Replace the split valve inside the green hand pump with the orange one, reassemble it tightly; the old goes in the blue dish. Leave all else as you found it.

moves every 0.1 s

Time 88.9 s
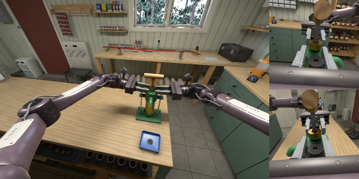C537 R531592362402509519519500598034e612568267 L521592365598509480480499402034e416575304

R532499490 L465498508
R528500496 L469499503
R515500503 L490498494e491497496
R488500508 L517499489
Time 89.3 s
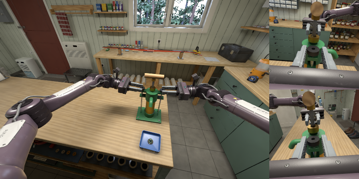C537 R538593362402509518519501598034e614568265 L512592366598509482482500402034e410574302

R467499508 L534499490
R471499502 L529500496
R486499494 L510500503
R513499490 L482499509
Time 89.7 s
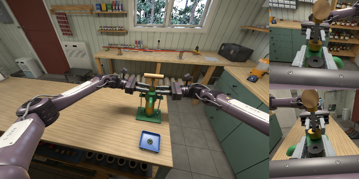C537 R531593362402509519519500598034e612568267 L521593365598509480480499402035e415574304

R531498489 L465498509
R525499490 L470498508
R513499493
L495499504
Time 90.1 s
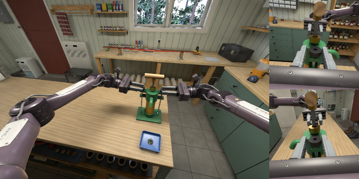C537 R539592361402509520520500598034e615568263 L513593367598509480480499402035e412573303

R502500495
R498500497500498500503 L497499503501498500500
R496501499500491498500 L498499501501491500500
R496500501499485496500 L498500499500484501500
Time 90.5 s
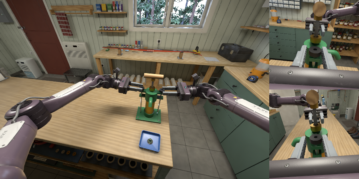C537 R539593361401511512512500599037e613567266 L512593367599509488488500401033e409575302

R494499502500487496500 L498500499500482501503
R492500501500491497500 L499499500500483501503
R495500499500495499500 L501499500501483501500
L502499500501483500500
